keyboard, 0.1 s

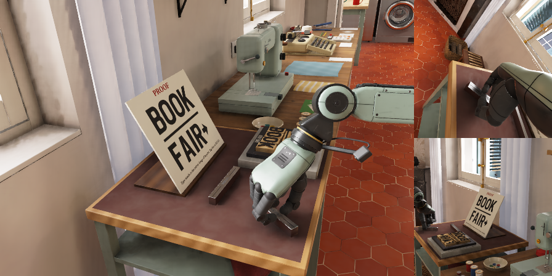R 114 473 567, -7 99 12, -87 0 -50, 5, tips 22 37 128, 24 70 130, 8 53 85, -13 49 75. Base. Camera 484, -3 44 90, 100 6 0

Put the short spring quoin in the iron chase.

> r9 w1 x5 middle 0 0 -1 ring 0 1 -2
